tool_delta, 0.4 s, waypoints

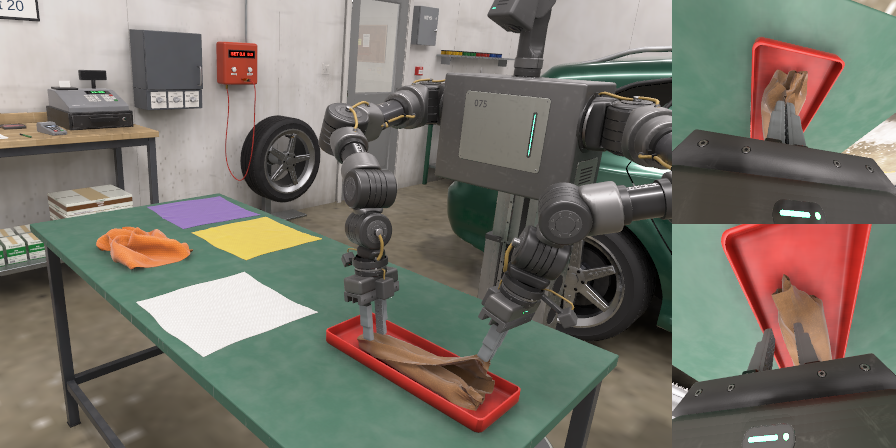R 104 526 931, 13 98 -13, 73 0 69, 28. L 293 493 814, -26 96 8, -72 -14 -68, 2. Base. Camera 1389, 2 31 95, 100 -5 0

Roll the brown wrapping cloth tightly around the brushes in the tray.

R503500524500507500494 L500500500500500500498 B500500500
